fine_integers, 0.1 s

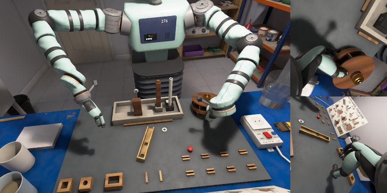R 500 -299 150, 0 0 -100, 82 57 0, 21, tips 13 16 91, 14 62 91, 5 37 62. L 414 199 77, -90 26 -35, -33 10 94, 46, tips 13 -12 104, 18 -71 105, 3 -71 105. Base. Camera 933 -105 650, -75 1 -66, 7 99 -7
49980,-29934,15031,-14487,-27846,-53,2093,1330,1592,9080,1364,6232,9145,523,3658,6209,41365,19905,7746,12833,-17017,-11832,4577,1325,-1219,10437,1757,-7051,10521,332,-7061,10517,0,0,0

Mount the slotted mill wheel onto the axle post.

49959,-29920,15048,-14495,-27857,-56,2114,1335,1587,9073,1363,6236,9141,524,3659,6219,41410,19936,10113,12810,-17006,-11839,3007,1509,-4390,9547,1741,-4551,10020,332,-5561,10217,8,9,0
